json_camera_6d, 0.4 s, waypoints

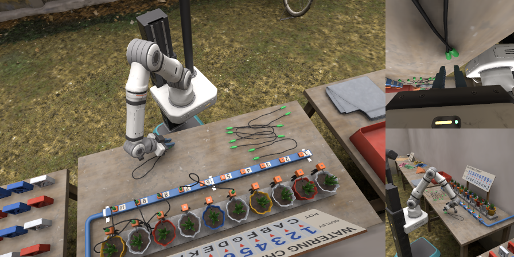R -112 70 1049, 59 -4 80, -63 -65 43, 19. Base. Camera 969, -5 -52 -85
{"arm": {"position": [-0.112, 0.070, 1.049], "rotation": [-0.504, 0.760, 0.411, -0.626, -0.649, 0.432], "gripper": 0.019}, "base": [0.000, 0.000, 0.000]}

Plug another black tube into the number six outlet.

{"arm": {"position": [-0.103, 0.067, 1.057], "rotation": [-0.503, 0.760, 0.410, -0.627, -0.648, 0.432], "gripper": 0.019}, "base": [0.000, 0.000, 0.000]}
